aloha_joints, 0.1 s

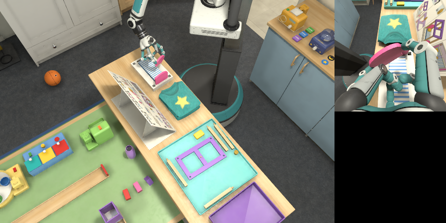R joints -24 48 112 52 61 -12, 341 318 150, -58 49 -65, 77 6 -64, 39, tips 0 28 101, 51 -17 147, 16 22 108, -16 22 108, -52 -16 147. Torso joints 801. Base. Camera 32 1398 1518, 12 -47 -87, -98 -19 -3
[-0.425, 0.830, 1.947, 0.911, 1.058, -0.201, 0.24, 0.000, 0.028, 0.101, 0.051, -0.017, 0.147, 0.016, 0.022, 0.108, -0.016, 0.022, 0.108, -0.052, -0.016, 0.147, 0.801, 0.000, 0.000, 0.000]

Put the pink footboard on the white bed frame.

[-0.328, 0.913, 1.832, 0.834, 1.128, -0.046, 0.24, 0.000, 0.028, 0.101, 0.037, -0.016, 0.145, 0.016, 0.022, 0.108, -0.016, 0.021, 0.109, -0.040, -0.015, 0.146, 0.801, 0.000, 0.000, 0.000]
